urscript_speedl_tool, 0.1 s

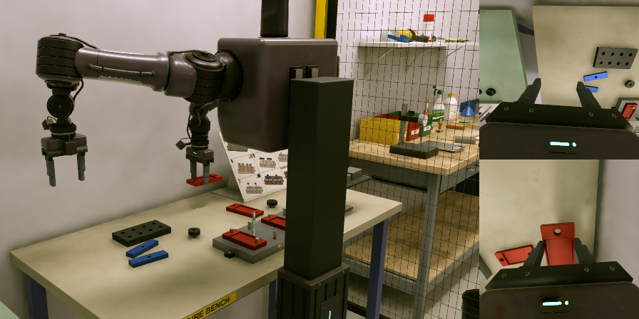R -144 536 1785, -1 100 0, -70 -1 71, 59. L -476 398 1307, 0 100 0, 74 0 67, 72. Base. Camera 1500, 0 25 97, 100 -1 0

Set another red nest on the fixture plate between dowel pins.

speedl(in_tool([0.006, -0.034, -0.214, -0.05, 0.00, 0.18]), a=5) # right
rq_move(142) # right
speedl(in_tool([0.000, 0.000, 0.000, 0.00, 0.00, 0.00]), a=5) # left
rq_move(89) # left
set_base([0.000, 0.000, 0.00])
